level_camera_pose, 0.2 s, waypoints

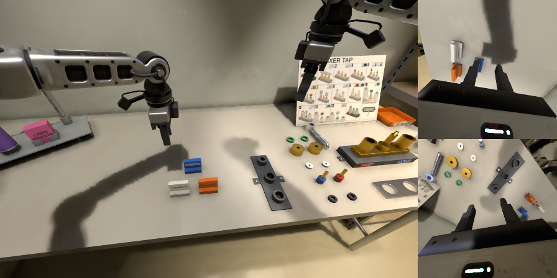R 250 202 414, 0 100 0, -52 0 -85, 56. L -129 340 389, 0 100 0, -12 0 99, 36. Base. Head 0 42. Camera 487, 0 67 74, 100 0 0
R562550354500600500448500415056 L468585347500600500488500599036 B500500500 E500500

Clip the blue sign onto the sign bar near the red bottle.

L477593346500600500489500599036
